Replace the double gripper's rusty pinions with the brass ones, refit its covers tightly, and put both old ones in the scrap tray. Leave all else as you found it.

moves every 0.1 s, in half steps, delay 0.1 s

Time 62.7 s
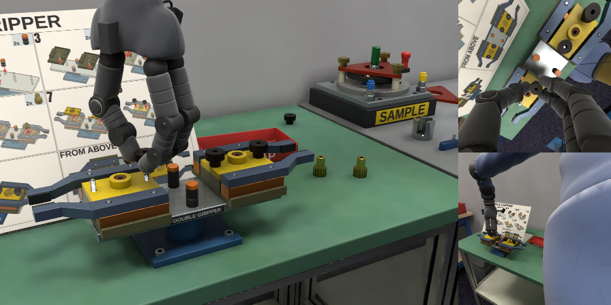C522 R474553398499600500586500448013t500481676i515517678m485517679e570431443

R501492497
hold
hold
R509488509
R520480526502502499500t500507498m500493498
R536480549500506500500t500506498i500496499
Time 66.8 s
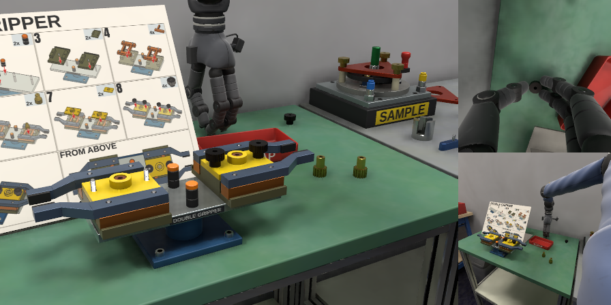C522 R492579503499600500563500422023t500476677i515522678m485521679e596461480

R499436494502510499500
R502416486500516500500i500504500
R505402475499522498500
R508400458499528498500e509450478
R509412439500530500500e511436469
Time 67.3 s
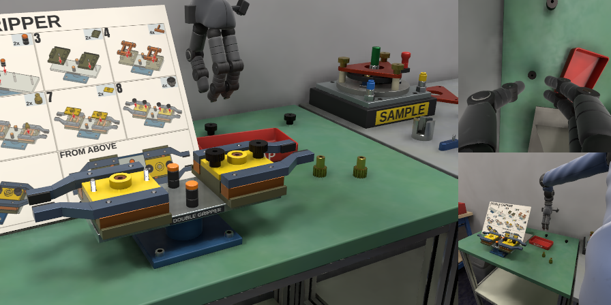C522 R493557498499600500548500412037t500469677i515528678m485529679e599450476

R514432417500528500500e516444474
R519450401499528498500e516460483
R521474391499528498500e513464482
R520490384500528500500e511472486
R518498376499528498500e504490495
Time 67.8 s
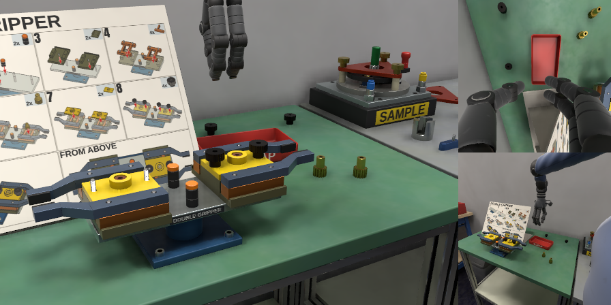C522 R497546471499600501523501403037t500469677i515529678m485529679e605436470

R515498376497528499500e497502499
R509498376497528499500e489502497
R503498377498528501500e478480475
R497498376498528501500e470474468
R494498378497528499500e463490476
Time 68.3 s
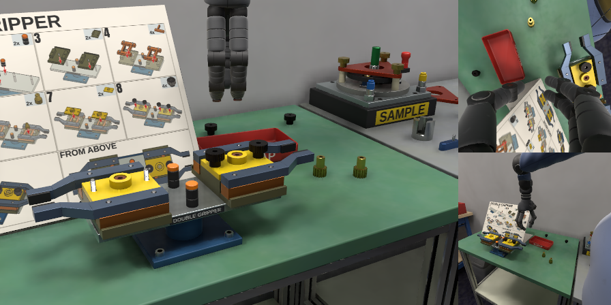C522 R499546442499600501499501400037t500469677i515529678m485529679e603433467

R490500388497528499500e458504483
R487502404497528499500e459510485
R489504416498524501500
R492506428498518501500
R494510445
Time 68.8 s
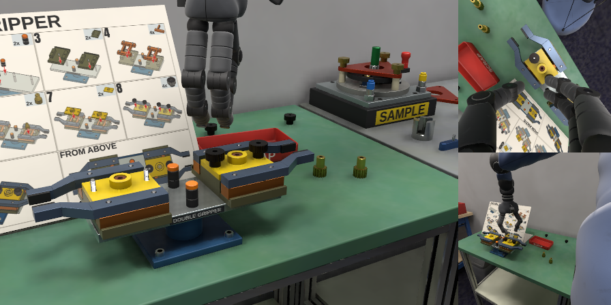C522 R496547414500600501474501404037t500469677i515529678m485529679e591432460

R495514460
R496508479500502500500
R498500492
hold
R501498497
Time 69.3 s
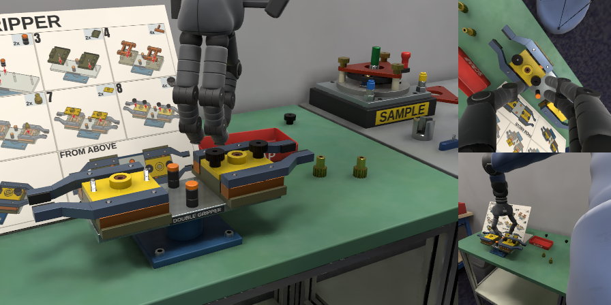C522 R496549409500600501472501404037t500469677i515529678m485529679e588433459

R501500497t500505499i500496500m500494499
R501512497
R501526497497498499500t500505500i500496501m500494500
R501532497t500504500i500496500m500495500
R501530497500500500500t500504500i500495500m500495500e490516507
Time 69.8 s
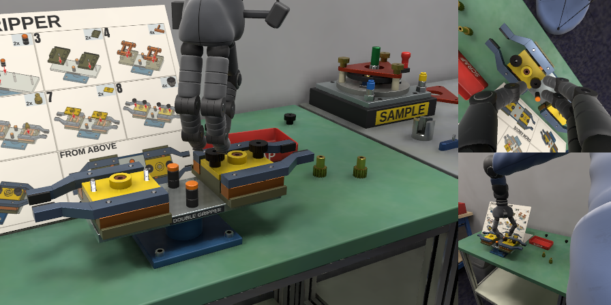C522 R496554409500600499473499404027t500475676i515525678m485523678e587437461

R500522496t500505500i500494500m500495500
R500512496t500504500i500495500m500495500
R501504497t500504500i500495500m500495500
Rt500499500i500495500m500495500
Ri500495500m500500499
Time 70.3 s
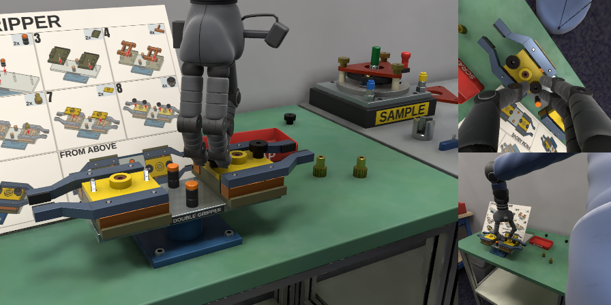C522 R496558409500600500472500404017t500478676i515517679m485518679e585438461

Rt500501500i500499500m500498499
Rt500510497i500493497m500492497
R499500498500498500500t500519493i500487494m500485495
R499500498500480500500
R499498498500460500500m500485494
R498498496500438500500e501484488
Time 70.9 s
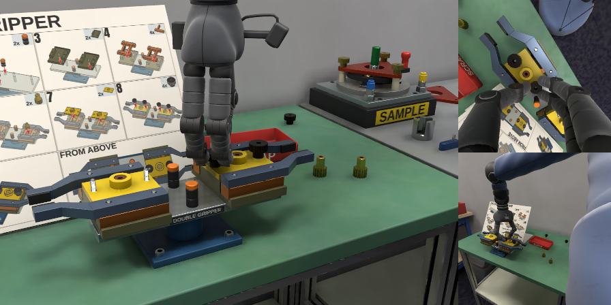C522 R496558409500600499487499401012t500481676i515515677m485517678e585437461

R498498496500422500500t500517493i500487495m500484494
R498498496500414500500
R498498496500422500500t500520491i500486494m500483493e499482485
R498498496500452500500t500522490i500485494m500481493
R500498496500484500500t500523489i500484493m500480492
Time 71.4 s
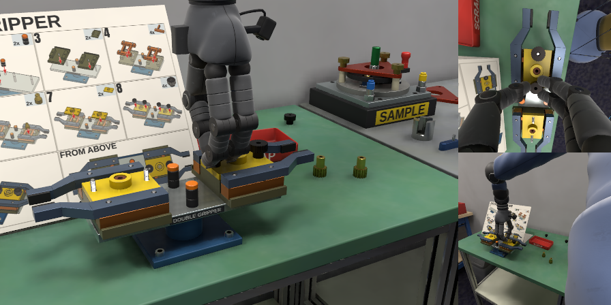C522 R495558409500600500550500414011t500481676i515514677m485516678e586432457

R501498497
hold
Rt500518492i500487495m500485494
Rt500506498i500496499m500495499
R501498497502502499500t500499500i500501500m500501500
Rt500498500i500502500m500502500
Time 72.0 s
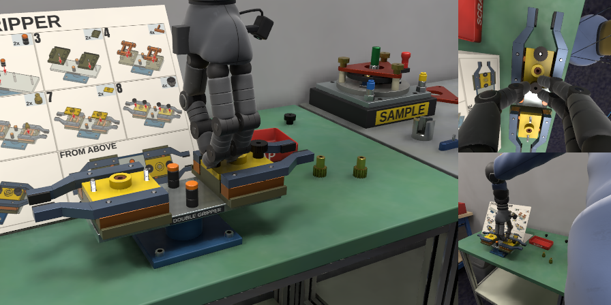C522 R495558409500600499551499414013t500480676i515515678m485517678e586432457

R501498497500508500500t500497500i500504500m500503500
R501496497500542500500t500497500i500504500m500503500
R501496497500578500500t500497500i500504500m500503500e497522517
R501498497503594501500t500499500i500502500
R501500497503594501500i500503500m500502500
